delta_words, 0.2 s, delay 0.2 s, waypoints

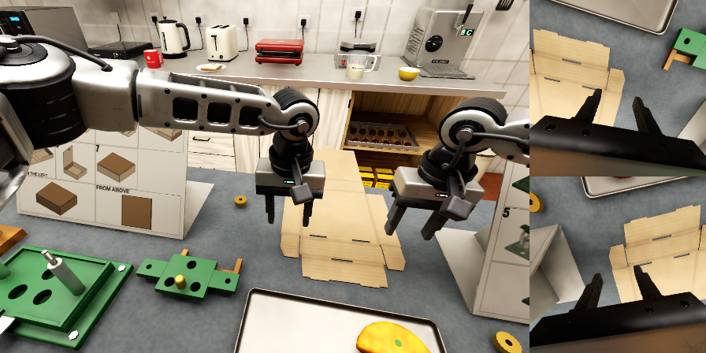R 263 349 295, -3 100 1, -99 -3 14, 55. L 46 349 326, 3 100 -1, -99 3 15, 55. Base. Camera 426, 0 61 79, 100 0 0

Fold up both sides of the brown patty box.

R left 1 down 52 away 2 tipaway 0 L right 6 down 52 away 2 tipaway 0 B500500500
